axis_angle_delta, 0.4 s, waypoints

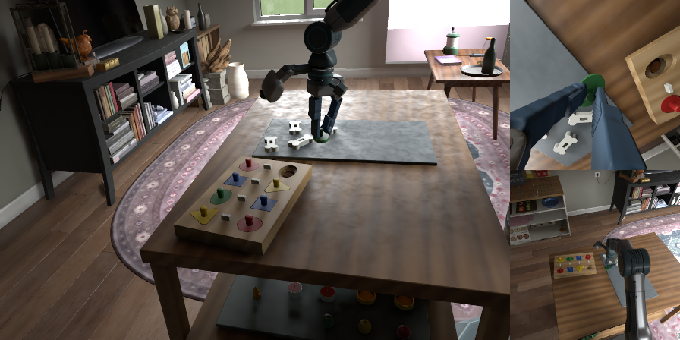R 644 -91 88, 5 4 -100, 81 58 7, 15. Base. Camera 483 920 529, 29 -83 -47, -96 -28 -8

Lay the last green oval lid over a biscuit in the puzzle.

position: 4.3 9.5 0.0; rotation: 0.01 -0.02 -1.00 19.9; gripper: 1.2
base: 0.0 0.0 0.0
